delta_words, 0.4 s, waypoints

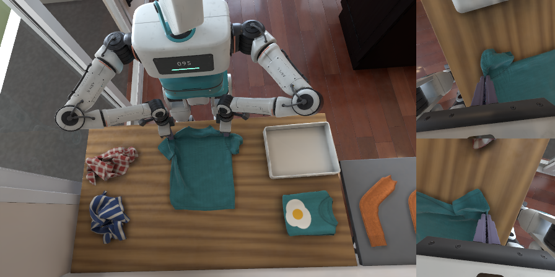R -263 1069 352, 1 99 -14, -17 14 98, 3. L 17 1069 363, 1 99 -14, -10 -14 -98, 3. Base. Camera 1899, -7 95 30, 100 7 0

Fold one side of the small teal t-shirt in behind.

R right 0 tipaway 0 L up 1 tipaway 0 close 3 B500500500
